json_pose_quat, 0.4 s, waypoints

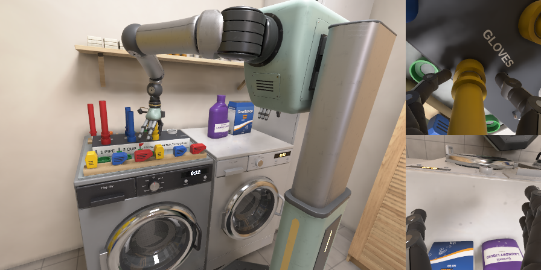R 322 -352 210, 0 0 -100, 0 100 0, 126, tips 0 -75 145, 23 74 147, 0 74 147, -23 74 147. L 608 225 90, 1 0 -100, 58 -82 1, 59, tips 0 39 145, 23 -103 129, 0 -37 146, -23 -102 130. Base. Camera -304 613 409, 75 -58 -30, -59 -80 6
{"right": {"position": [0.322, -0.352, 0.210], "rotation": [0.000, 0.000, -1.000, 0.002], "gripper": 0.126, "thumb": [0.000, -0.075, 0.145], "index": [0.023, 0.074, 0.147], "middle": [0.000, 0.074, 0.147], "ring": [-0.023, 0.074, 0.147]}, "left": {"position": [0.608, 0.225, 0.090], "rotation": [0.003, 0.953, 0.302, 0.004], "gripper": 0.059, "thumb": [0.000, 0.039, 0.145], "index": [0.023, -0.103, 0.129], "middle": [0.000, -0.037, 0.146], "ring": [-0.023, -0.102, 0.130]}, "base": [0.000, 0.000, 0.000]}

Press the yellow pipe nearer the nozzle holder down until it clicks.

{"right": {"position": [0.325, -0.351, 0.211], "rotation": [0.002, 0.000, -1.000, 0.002]}, "left": {"position": [0.606, 0.229, 0.137], "rotation": [-0.003, 0.953, 0.302, 0.000], "gripper": 0.030, "thumb": [0.000, 0.024, 0.145], "middle": [0.000, -0.022, 0.146]}, "base": [0.001, 0.000, 0.000]}
